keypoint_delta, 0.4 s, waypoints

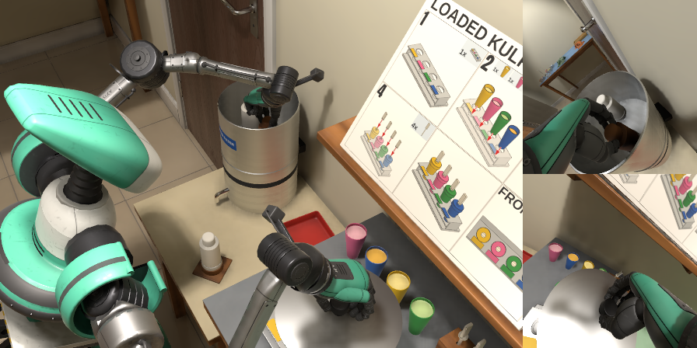R 114 862 518, 0 100 0, 95 -1 32, 25, tips 15 26 124, 21 66 125, 4 66 125, -12 61 122, -28 63 109. L -3 991 1123, 1 100 0, 49 0 -87, 23, tips 14 -28 124, 24 -67 125, 6 -66 125, -10 -43 56, -22 -42 51. Base. Camera 1887, -1 73 69, 100 2 0

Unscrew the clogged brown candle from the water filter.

R500499501515501504486501494t501525492i499487496m500489495l500500500 L501501502492499492501499506t500501500i500499500m500499500r500500500l500500500 B500500500
